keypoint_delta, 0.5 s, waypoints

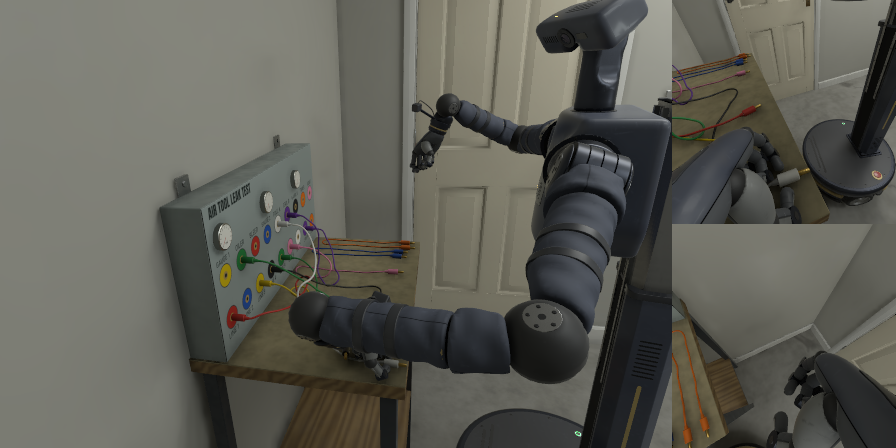R 261 319 1298, -14 85 -50, -40 42 82, 11, tips 17 28 106, 17 66 108, 6 43 74, -10 40 66, -22 39 60. L 73 511 606, 45 89 -11, -23 0 -97, 11, tips 18 -29 107, 17 -66 107, 6 -44 74, -10 -41 66, -22 -39 59. Base. Camera 1369, -2 35 94, 100 5 0

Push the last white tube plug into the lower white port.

R500500500499502504503498497t500500500i500500500m500500500l500500500 L500503500501501506498501495t499497500i500504501m500500500r500500500l501500499
